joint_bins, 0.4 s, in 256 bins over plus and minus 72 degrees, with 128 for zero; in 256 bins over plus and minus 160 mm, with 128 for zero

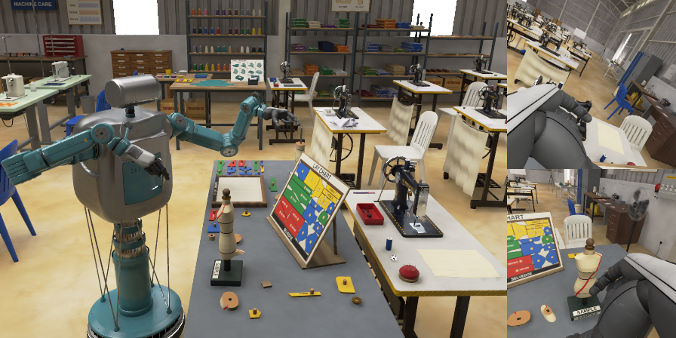R joints 104 70 -69 121 90 -63 67, 488 -198 336, 1 58 -82, 100 0 1, 41, tips 15 8 125, 15 85 126, 6 43 74. L joints 40 54 15 115 43 -76 95, 567 451 400, 81 -47 -34, -50 -87 0, 53, tips 15 -1 124, 15 -93 126, 7 -43 74. Torso joints 262. Base. Camera 1617 -1111 854, -59 74 -33, 78 62 1

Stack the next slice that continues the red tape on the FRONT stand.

128 128 128 128 128 128 128 108 128 128 128 128 128 128 128 128 128 128 126 125 133 126 127 131 163 128 132 128 128 123 128 128 128 128 128 128 128 128
